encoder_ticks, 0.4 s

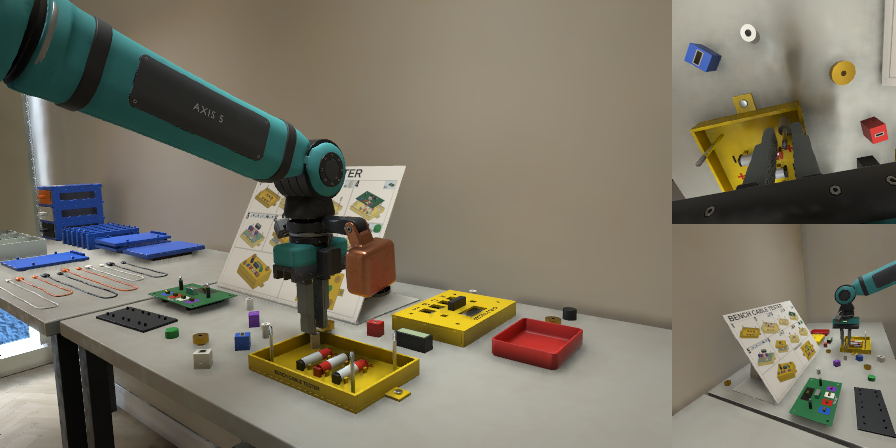R joints -10 -6 116 0 70 90, 566 87 44, 0 0 -100, 99 17 0, 17. Camera 160 -493 281, 61 78 -13, 79 -62 -3
1936,1977,3372,2047,2842,3072,17

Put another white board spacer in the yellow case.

1884,1965,3336,2047,2891,3124,25
